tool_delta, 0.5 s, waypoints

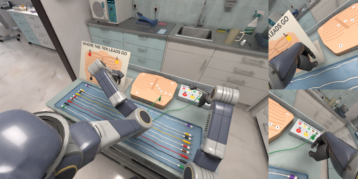R 367 505 387, -1 100 8, 55 -6 83, 3, tips 15 33 124, 16 60 125, 6 44 74, -10 40 66, -22 39 60. L -106 502 546, 5 100 4, -33 6 -94, 2, tips 15 -34 124, 16 -60 126, 7 -43 74, -10 -40 66, -21 -39 60. Base. Camera 618, 0 71 70, 100 0 0

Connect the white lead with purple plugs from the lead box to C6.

R526411527501446486501t500500500i500500500m500500499r500500499l500500500 L298504524499451513501t500500500i500500500m500500500l500500500 B500500500
